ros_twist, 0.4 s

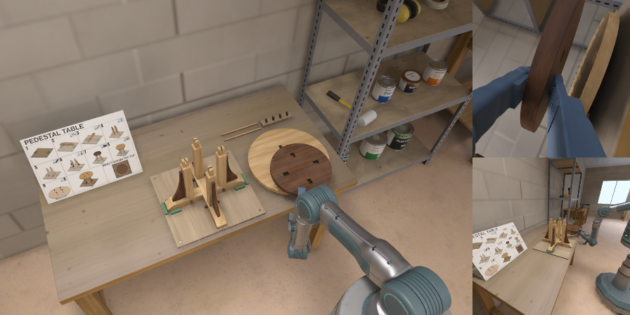R 643 -117 818, 81 -51 29, 25 -16 -96, 24. Base. Camera -60 577 2247, 54 -29 -79, -45 -89 2

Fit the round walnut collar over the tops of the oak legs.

twist: {linear: {x: 0.002, y: 0.016, z: 0.049}, angular: {x: 0.00, y: 0.01, z: 0.04}}
gripper: {position: 0.000}
cmd_vel: {linear: {x: 0.000, y: 0.000}, angular: {z: 0.000}}
